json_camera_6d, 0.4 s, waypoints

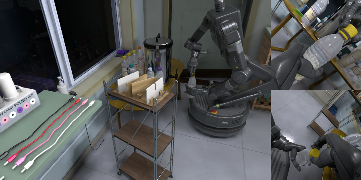R 482 -135 1600, 5 85 52, -45 48 -75, 23, tips 16 27 125, 24 65 125, 7 67 126, -10 41 58, -21 41 52. L 473 -38 1699, -39 -41 82, 92 -23 32, 27, tips 18 -22 124, 24 -73 127, 4 -55 117, -14 -56 119, -29 -92 108. Base. Camera 1278, -6 -86 -51
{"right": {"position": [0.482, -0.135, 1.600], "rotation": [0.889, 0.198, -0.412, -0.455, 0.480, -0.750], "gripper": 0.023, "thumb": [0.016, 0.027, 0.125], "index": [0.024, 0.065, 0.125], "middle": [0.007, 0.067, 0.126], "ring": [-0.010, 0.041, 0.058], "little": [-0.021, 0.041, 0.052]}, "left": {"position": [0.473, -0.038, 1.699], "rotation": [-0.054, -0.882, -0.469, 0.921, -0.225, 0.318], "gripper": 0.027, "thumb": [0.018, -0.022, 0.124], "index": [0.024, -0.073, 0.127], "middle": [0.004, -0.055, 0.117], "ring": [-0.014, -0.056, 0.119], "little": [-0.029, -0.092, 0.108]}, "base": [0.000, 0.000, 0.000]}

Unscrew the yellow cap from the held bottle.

{"right": {"position": [0.481, -0.137, 1.599], "rotation": [0.957, -0.192, 0.217, 0.284, 0.478, -0.831], "gripper": 0.008, "thumb": [0.016, 0.046, 0.119], "index": [0.022, 0.057, 0.122], "middle": [0.005, 0.057, 0.122], "ring": [-0.011, 0.042, 0.056], "little": [-0.021, 0.041, 0.052]}, "left": {"position": [0.484, -0.039, 1.702], "rotation": [-0.044, -0.880, -0.473, 0.992, -0.094, 0.082], "gripper": 0.011, "thumb": [0.017, -0.030, 0.124], "index": [0.024, -0.070, 0.127], "middle": [0.004, -0.052, 0.115], "ring": [-0.013, -0.053, 0.118], "little": [-0.027, -0.092, 0.108]}, "base": [0.000, 0.000, -0.001]}
